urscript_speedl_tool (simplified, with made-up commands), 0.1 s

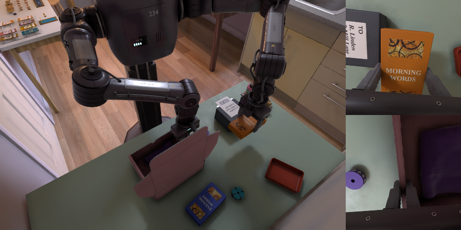R 30 746 474, -1 100 0, -82 0 -57, 9. L 292 681 512, 0 100 0, 56 0 -83, 75. Base. Camera 805, -2 77 63, 100 3 0

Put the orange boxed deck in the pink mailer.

right: speedl(in_tool([0.016, -0.104, -0.001, 0.00, 0.00, 0.00]), a=5)
right: rq_move(240)
left: speedl(in_tool([-0.007, 0.000, -0.007, 0.00, 0.00, 0.00]), a=5)
left: rq_move(93)
set_base([0.000, 0.000, 0.00])
